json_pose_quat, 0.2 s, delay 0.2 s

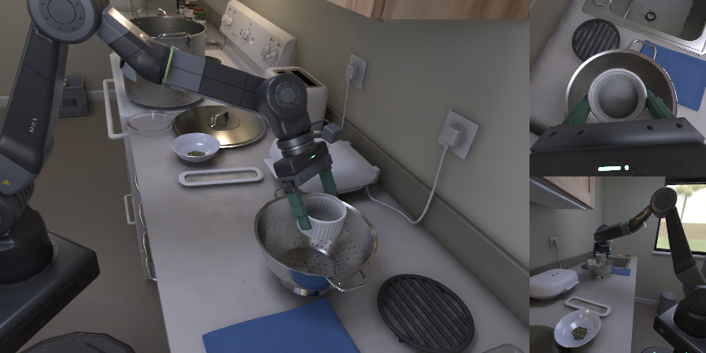R 271 -618 170, -15 -50 -85, -96 28 0, 88. Camera -299 -721 618, 78 30 -56, 40 -91 8
{"arm": {"position": [0.271, -0.618, 0.170], "rotation": [0.218, 0.579, -0.768, 0.162], "gripper": 0.088}}

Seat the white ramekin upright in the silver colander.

{"arm": {"position": [0.271, -0.616, 0.149], "rotation": [0.218, 0.579, -0.769, 0.162], "gripper": 0.074}}
